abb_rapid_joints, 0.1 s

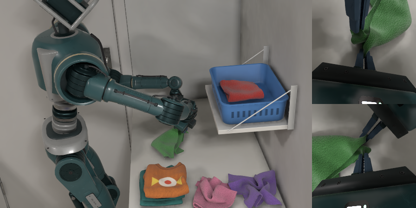R joints 66 22 -103 79 86 -35 -74, 474 11 808, 9 52 -85, 78 49 38, 4. L joints 30 13 -33 70 52 -87 -82, 462 78 780, -14 -43 -89, -96 29 1, 6. Torso joints 466. Base. Camera -25 -1564 1845, 20 85 -48, 96 -27 -8
T_ROB_R: MoveAbsJ [65.8,22.3,-102.7,78.6,86.4,-35.5,-74.2], vmax, fine, tool0;
T_ROB_R: g_MoveTo 4.1;
T_ROB_L: MoveAbsJ [29.5,12.6,-32.7,69.8,52.0,-86.9,-82.4], vmax, fine, tool0;
T_ROB_L: g_MoveTo 6.1;
Set_torso [466.1];
Set_base [0.0,0.0,0.0];

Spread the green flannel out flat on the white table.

T_ROB_R: MoveAbsJ [65.9,22.5,-102.7,78.9,86.2,-35.4,-73.9], vmax, fine, tool0;
T_ROB_R: g_MoveTo 3.7;
T_ROB_L: MoveAbsJ [29.5,12.6,-32.7,69.9,52.0,-86.9,-82.3], vmax, fine, tool0;
T_ROB_L: g_MoveTo 4.6;
